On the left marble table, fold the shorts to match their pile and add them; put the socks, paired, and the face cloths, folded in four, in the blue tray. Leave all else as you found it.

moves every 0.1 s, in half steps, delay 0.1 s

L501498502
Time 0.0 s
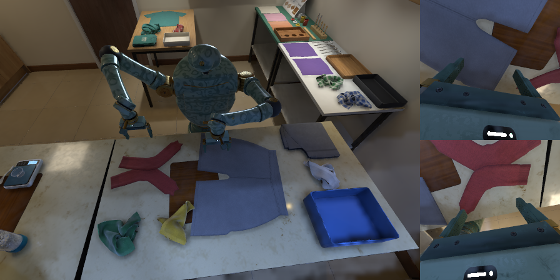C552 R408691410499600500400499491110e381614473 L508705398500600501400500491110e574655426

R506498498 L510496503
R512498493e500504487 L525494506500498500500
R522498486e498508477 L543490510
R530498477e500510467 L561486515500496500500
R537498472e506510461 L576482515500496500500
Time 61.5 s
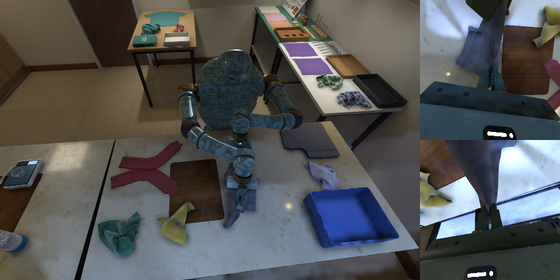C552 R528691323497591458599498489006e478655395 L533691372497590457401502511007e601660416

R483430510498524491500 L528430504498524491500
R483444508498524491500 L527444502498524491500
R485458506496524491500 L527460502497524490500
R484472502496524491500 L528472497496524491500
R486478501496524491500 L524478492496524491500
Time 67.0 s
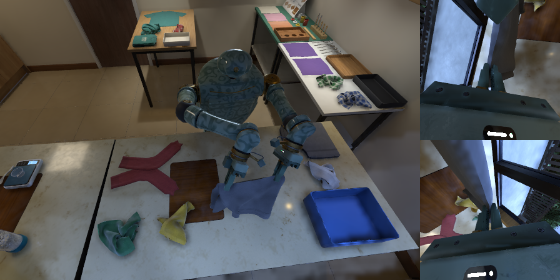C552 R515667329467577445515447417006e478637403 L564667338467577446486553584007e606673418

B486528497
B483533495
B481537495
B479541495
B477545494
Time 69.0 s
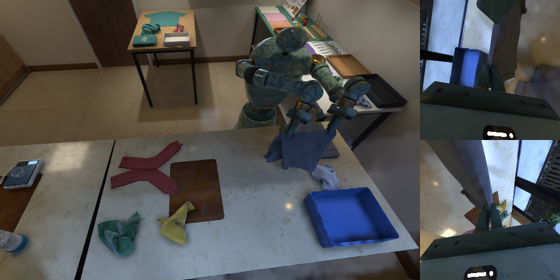C552 R590667393462577448508447416006e559637470 L639667397462577449493553584007e688673473

B486527496
B489521497
B492516498
B495510499
B497505500
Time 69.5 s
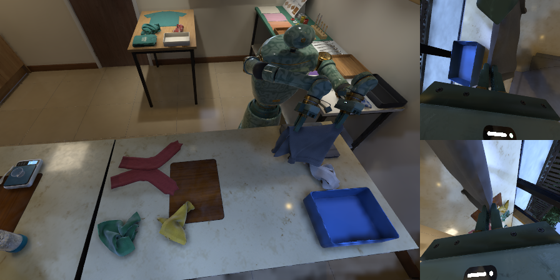C552 R599667400462577449507447416006e568637477 L649667404461577449494553585007e697673479

hold
hold
hold
hold
hold
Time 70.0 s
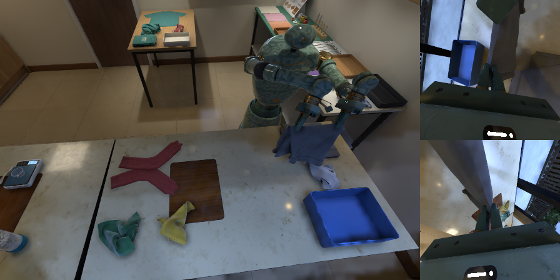C552 R599667401462577449507447415006e569637477 L649667404462577449494553585007e698673479

hold
hold
hold
hold
hold
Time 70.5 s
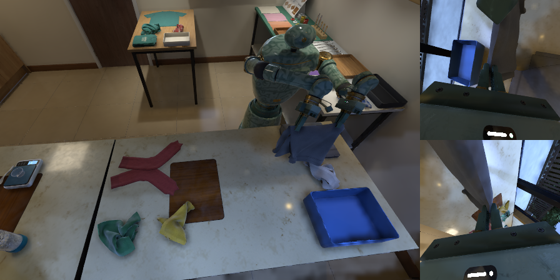C552 R599667401462577449507447415006e569637477 L649667404462577449494553585007e698673479

hold
hold
hold
hold
hold
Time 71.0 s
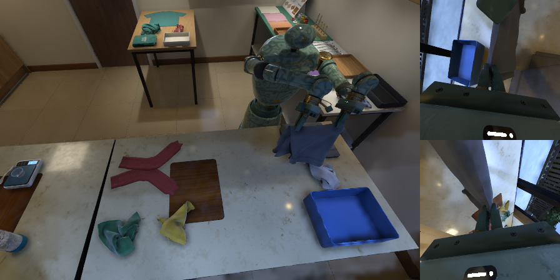C552 R599667401462577449507447415006e569637477 L649667404462577449494553585007e698673479

hold
hold
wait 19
Le484508499
Le469516498
Le462520499
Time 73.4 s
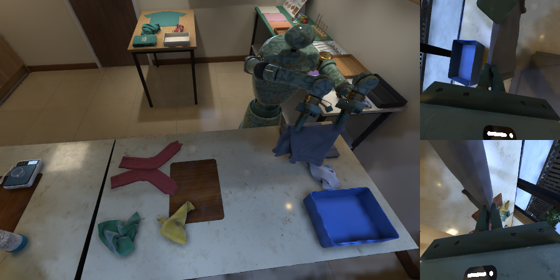C552 R600667401462577449507447416006e569636477 L649667404461577449494553585007e694674479

Le462516499
L500498503
L500498503
hold
hold
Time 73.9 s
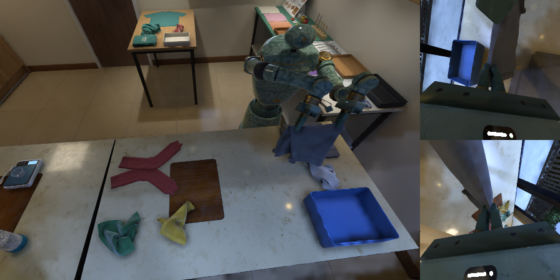C552 R600667401462577449507447416006e569637477 L649667404461577449494553585007e690677479

hold
B500500502
B500500512
B500500530
B499501546
B499501553
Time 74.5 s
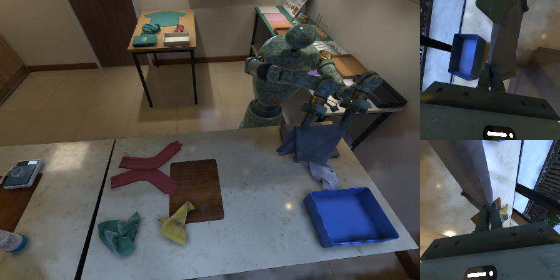C552 R614668399466577446513447416006e577637473 L663667407466577446487553584007e698676484

B500501549
B500500537
B500500517
hold
hold
